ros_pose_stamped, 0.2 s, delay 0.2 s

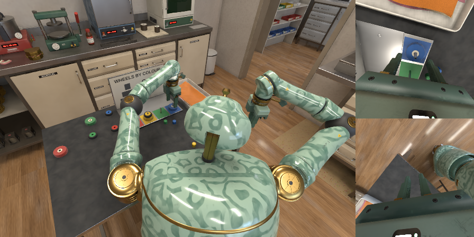R 442 -254 130, 0 0 -100, -100 0 0, 22. L 678 107 62, 0 1 -100, -84 -54 0, 66. Base. Camera -129 101 691, 73 -3 -68, -2 -100 2
right_pose: {position: {x: 0.4424, y: -0.2544, z: 0.1296}, orientation: {x: -0.706, y: 0.708, z: -0.001, w: 0.001}}
right_gripper: {position: 0.0221}
left_pose: {position: {x: 0.6778, y: 0.1074, z: 0.0619}, orientation: {x: -0.877, y: 0.480, z: 0.003, w: 0.003}}
left_gripper: {position: 0.0656}
base: {forward: 0.0000, left: 0.0000, turn_left: 0.000}

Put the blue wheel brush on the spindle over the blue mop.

right_pose: {position: {x: 0.4422, y: -0.2539, z: 0.1297}, orientation: {x: -0.706, y: 0.708, z: -0.001, w: 0.001}}
left_pose: {position: {x: 0.6368, y: 0.1770, z: 0.0733}, orientation: {x: -0.877, y: 0.480, z: 0.004, w: 0.003}}
base: {forward: 0.0000, left: 0.0002, turn_left: 0.000}
